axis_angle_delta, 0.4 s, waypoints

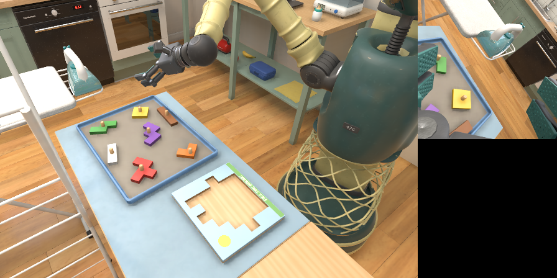R 688 -579 276, 24 -88 -42, -84 -40 37, 112. Base. Camera 1201 143 732, -56 -49 -67, -66 75 0

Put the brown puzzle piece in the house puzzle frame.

position: -2.5 -0.5 -4.8; rotation: 0.75 0.41 0.51 27.7
base: 0.0 0.0 0.0
